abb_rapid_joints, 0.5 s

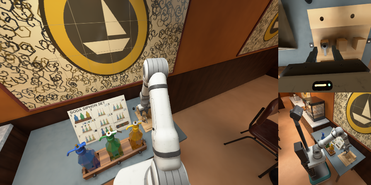R joints 9 45 110 -1 25 -18, 555 -82 825, 1 -1 -100, 16 -99 1, 46. Torso joints 538. Base. Camera 5 126 1578, 73 -21 -65, -28 -96 0
MoveAbsJ [9.3,44.5,110.2,-0.6,24.8,-18.0], vmax, fine, tool0;
g_MoveTo 45.9;
Set_torso [537.7];
Set_base [0.0,0.0,0.0];

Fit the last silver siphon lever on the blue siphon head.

MoveAbsJ [9.3,47.6,109.6,-0.7,22.3,-17.4], vmax, fine, tool0;
Set_base [-0.1,0.0,0.0];
